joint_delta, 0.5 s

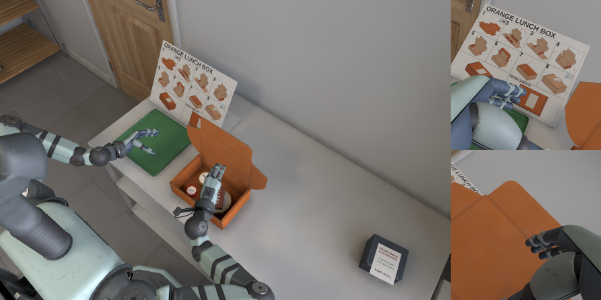R joints 73 48 68 131 -55 50 -135, 511 -68 198, 69 28 -66, 62 23 75, 81, tips 13 -11 103, 17 89 104, 4 90 105, -11 90 102. L joints 100 76 40 134 -33 42 -32, 495 215 184, 61 -72 -35, -76 -65 1, 81, tips 13 11 103, 18 -89 104, 3 -90 106, -11 -90 103. Torso joints 681. Base. Camera 111 -450 1166, 44 37 -82, 64 -77 0

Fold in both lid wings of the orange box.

R603611497594678584779500t500500500i500500500m500500500r500500500 L500500500500500500500499t500500501i500500500m500500500r500500500 B500500500
